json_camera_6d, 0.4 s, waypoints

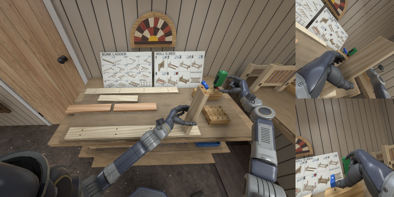R 462 -89 642, -47 -30 83, 55 -83 1, 55, tips 15 -1 124, 15 94 125, 6 43 74, -10 40 66, -22 39 59. L 212 82 534, 100 -3 4, 4 71 -70, 82, tips 15 2 125, 21 -96 126, 4 -95 126, -12 -96 122, -27 -93 108. Base. Head 10 44. Camera 1418, 0 -72 -69
{"right": {"position": [0.462, -0.089, 0.642], "rotation": [-0.689, -0.465, -0.556, 0.552, -0.833, 0.012], "gripper": 0.055, "thumb": [0.015, -0.001, 0.124], "index": [0.015, 0.094, 0.125], "middle": [0.006, 0.043, 0.074], "ring": [-0.010, 0.040, 0.066], "little": [-0.022, 0.039, 0.059]}, "left": {"position": [0.212, 0.082, 0.534], "rotation": [0.008, -0.701, -0.713, 0.044, 0.712, -0.700], "gripper": 0.082, "thumb": [0.015, 0.002, 0.125], "index": [0.021, -0.096, 0.126], "middle": [0.004, -0.095, 0.126], "ring": [-0.012, -0.096, 0.122], "little": [-0.027, -0.093, 0.108]}, "base": [0.000, 0.000, 0.000], "head": [0.181, 0.763]}

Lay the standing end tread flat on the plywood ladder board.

{"right": {"position": [0.485, -0.087, 0.672], "rotation": [-0.397, -0.673, -0.624, 0.872, -0.489, -0.028], "gripper": 0.055, "thumb": [0.015, -0.001, 0.124], "index": [0.015, 0.094, 0.125], "middle": [0.006, 0.043, 0.074], "ring": [-0.010, 0.040, 0.066], "little": [-0.021, 0.039, 0.059]}, "left": {"position": [0.212, 0.082, 0.534], "rotation": [0.007, -0.701, -0.713, 0.044, 0.713, -0.700], "gripper": 0.083, "thumb": [0.015, 0.002, 0.124], "index": [0.021, -0.096, 0.126], "middle": [0.004, -0.095, 0.126], "ring": [-0.013, -0.097, 0.122], "little": [-0.027, -0.096, 0.106]}, "base": [0.000, 0.000, 0.000], "head": [0.181, 0.763]}
